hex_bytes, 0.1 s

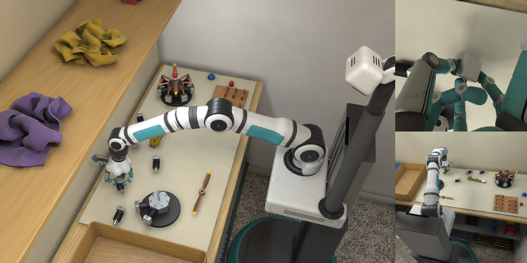R -334 1415 1000, -13 99 -8, 86 15 48, 30, tips 0 -18 144, 113 -36 128, 19 21 147, -15 16 145, 20 7 93. Base. Camera 1487, 0 74 67, 100 0 0

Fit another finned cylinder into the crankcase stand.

73D8A47E480F7DE70AE91800800800800800800800800800800800800800800800800800800
